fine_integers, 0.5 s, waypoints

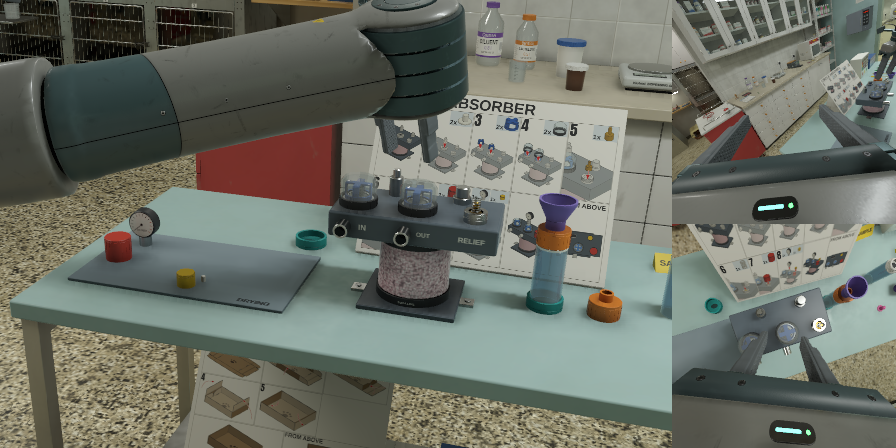R 678 -476 250, 26 -11 -96, -30 -95 3, 60. L 602 182 443, 83 -51 -20, -55 -82 -17, 128. Base. Camera -390 -825 575, 85 37 -37, 41 -91 3
67796,-47637,25046,30029,-4534,4234,6049,60154,18194,44260,21192,-8094,18135,12800,0,0,0

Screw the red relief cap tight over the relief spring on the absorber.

64730,-26426,22111,30822,-410,2708,6049,60154,18237,44264,21189,-8096,18134,12800,-10,-2,-1
